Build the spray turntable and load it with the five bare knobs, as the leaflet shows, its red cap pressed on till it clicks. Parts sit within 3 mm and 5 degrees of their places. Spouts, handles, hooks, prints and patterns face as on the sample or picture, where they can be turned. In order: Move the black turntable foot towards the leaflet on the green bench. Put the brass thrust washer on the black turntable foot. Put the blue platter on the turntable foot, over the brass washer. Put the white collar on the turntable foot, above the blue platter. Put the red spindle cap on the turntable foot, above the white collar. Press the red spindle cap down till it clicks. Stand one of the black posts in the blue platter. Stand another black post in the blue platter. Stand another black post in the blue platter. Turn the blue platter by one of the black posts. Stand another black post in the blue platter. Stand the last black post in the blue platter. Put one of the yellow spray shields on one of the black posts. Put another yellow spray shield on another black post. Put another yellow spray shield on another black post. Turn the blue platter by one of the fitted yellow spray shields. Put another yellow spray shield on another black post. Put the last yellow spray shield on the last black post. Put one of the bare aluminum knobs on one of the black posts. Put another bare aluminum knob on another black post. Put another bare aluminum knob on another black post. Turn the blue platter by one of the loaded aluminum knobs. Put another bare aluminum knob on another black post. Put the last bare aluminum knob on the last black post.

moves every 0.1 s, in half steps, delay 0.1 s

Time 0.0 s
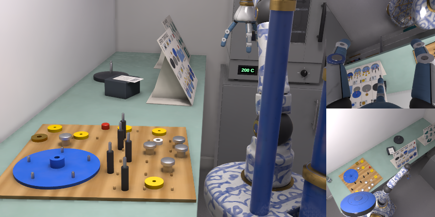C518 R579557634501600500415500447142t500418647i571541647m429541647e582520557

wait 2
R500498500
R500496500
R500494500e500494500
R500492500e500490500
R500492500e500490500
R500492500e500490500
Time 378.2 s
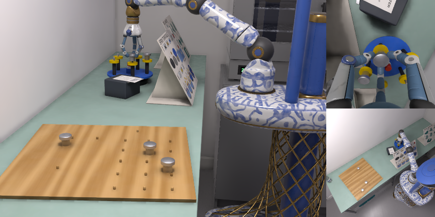C518 R466588735500600500420500560033t500477646i522513646m478513646e539523698

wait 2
R502510500
R502520498
R500514500
R500504500
hold
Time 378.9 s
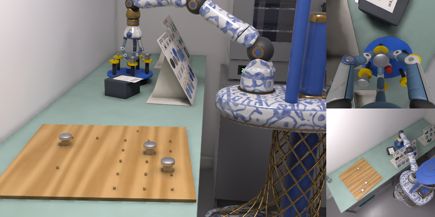C518 R466590735500600500420500560033t500477646i522513646m478513646e539523698

hold
hold
R500504500t500505498i494496498m506496498
Rt500499500i499500500m501500500
R500502500i501500500m499501500
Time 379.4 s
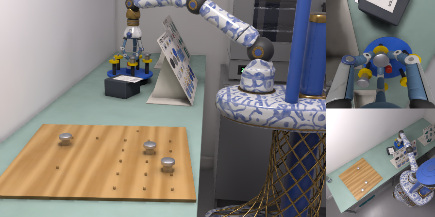C518 R466591735500600500420500560035t500475646i523513646m477513646e539523698

Rt500499500i501501500m499501500
Rt500498500i502501500m498501500
Rt500497500i502502500m498501500
Rt500495500i504502500m496502500
Rt500497500i502501500
Rt500498500m498501500
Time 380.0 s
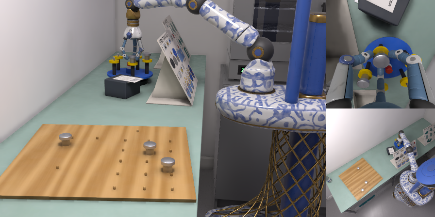C518 R466591735500600500420500560043t500471647i526515646m474515646e539523698

Rt500498500
R500492500i501500500m501500500
R500478500
R501462494m500500501
R502446482
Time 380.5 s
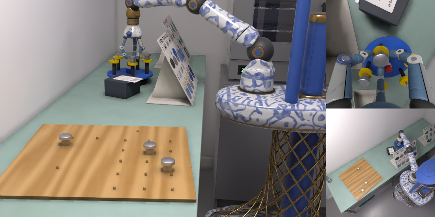C518 R466588734500600500420500560046t500469647i527515647m473516646e539522698

R500450453
R499474418
R500494396
R501504390
R501510390
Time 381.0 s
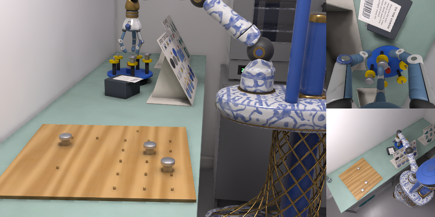C518 R466580718500600500420500560047t500469647i527515647m472516647e542514689

R500512389
R500512389
R501512390
R501514390
R499514391
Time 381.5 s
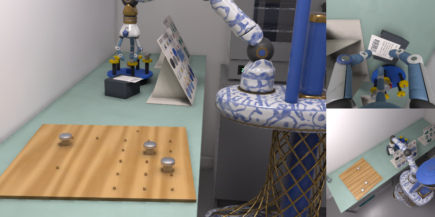C518 R467583688500600500420500560047t500469647i527515647m473516647e546506674

R501512392
R505514391
R511514392
R521514394
R529512396
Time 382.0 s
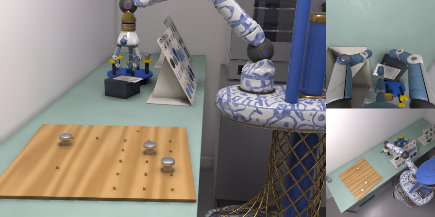C518 R469588654500600500420500560047t500469647i527515647m473516647e548505660

R531512394
R533512395
R533514397
R533514397
R533514397
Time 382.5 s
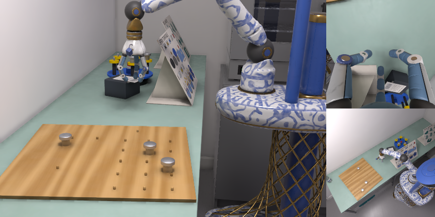C518 R477591628499600500420499560047t500469647i527515647m473516647e552504650

R533514397
R533512397
R533512397498502498500
R533514397
R533514397500500500500
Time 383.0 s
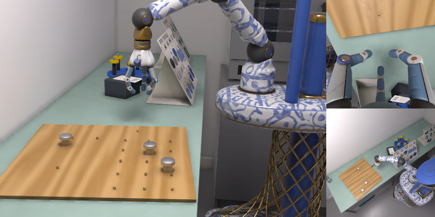C518 R487595596500600500421500561047t500469647i527515647m473516647e554509635

R533514395
R533514395
R532514399
R527510412
R521508433
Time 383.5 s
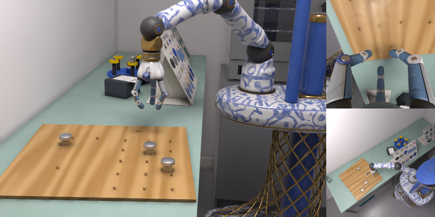C518 R496599570500600501420500561047t500469647i527515647m473516647e555517623

R513506460
R506502483
hold
hold
hold
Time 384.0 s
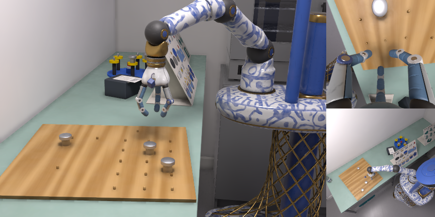C518 R499600560500600500420500560047t500469647i527515647m473516647e555523617

B500503500
B500510500
B500519500
B500527500
B500533500
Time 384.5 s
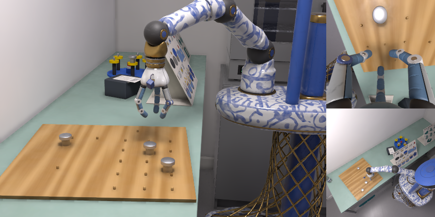C518 R498600555500600500420500560047t500469647i527515647m473516647e554522613

B500537501
B500537501
B500532500
B500526500
B500517500
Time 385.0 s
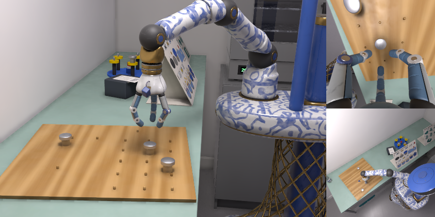C518 R496600535500600500420500560047t500469647i527515647m473516647e552522594

B500508500
hold
hold
hold
hold
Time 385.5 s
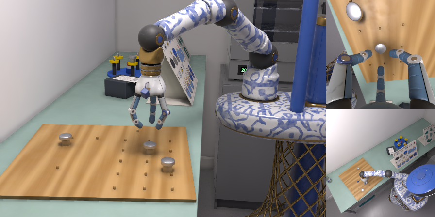C518 R496600532500600500420500560047t500469647i527515647m473516647e552522590

R499516504
R500534508
R499538506
R500532502
R502520500
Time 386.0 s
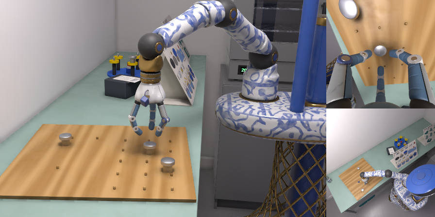C518 R496608533500600500420500560047t500469647i527515647m473516647e551524590

R500508500
hold
hold
hold
R500516498
R501530496
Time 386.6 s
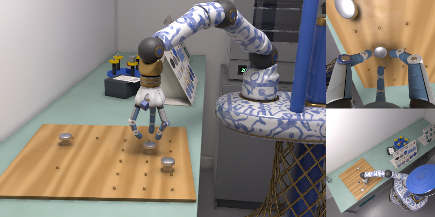C518 R496609533500600500420500560047t500469647i527515647m473516647e550525589

R501532496
R500526500
R500520500
R500516500
R500510500
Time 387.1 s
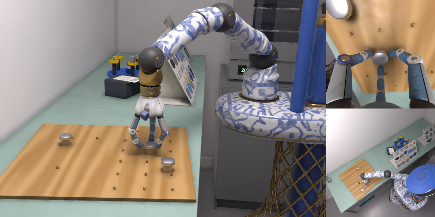C518 R496616533500600500420500560047t500469647i527515647m473516647e550527588

hold
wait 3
Rt500505500i496498500m505497500
hold
Rt500505500i496498500m505497500
Rt500505500i496498500m505497500
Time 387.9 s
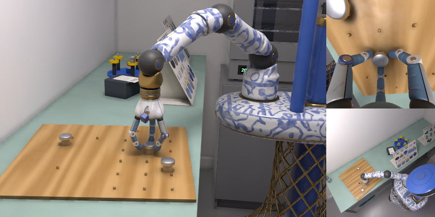C518 R496618533500600500420500560041t500472647i525514647m475514647e549528588

Rt500501500i496498500m501499500
Ri496498500
Rt500503499i497498499m505497498
Rt500508497i493496497m510494496
Rt500509497i492496496m511493495
hold
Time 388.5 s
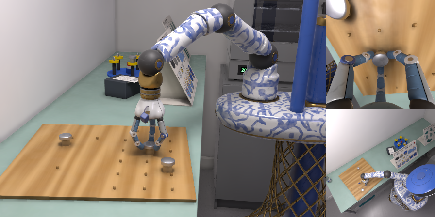C518 R496618533500600500420500560034t500474647i521512647m478513647e549528588

Rm510494496
Ri493495497
hold
hold
R500486500
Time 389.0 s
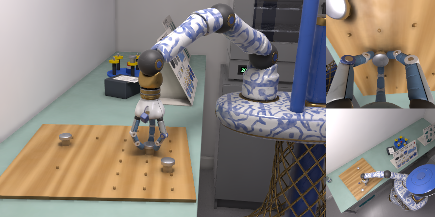C518 R496618533500600500420500560034t500475647i522512646m479513647e549528588

R499470504
R497456522
R493450543
R484456572t500509497i490495496m511492495
R479468596t500510496i489494495m512491494
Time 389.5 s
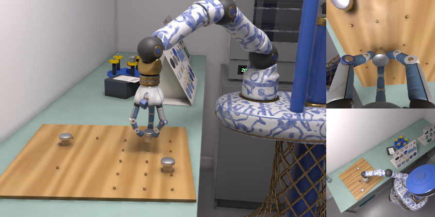C518 R494608539500600500420500560034t500475647i522512646m479513647e551522592

R477474605t500511496i488494495
R476474607
R478476608
R479476606i489493495
R477474605
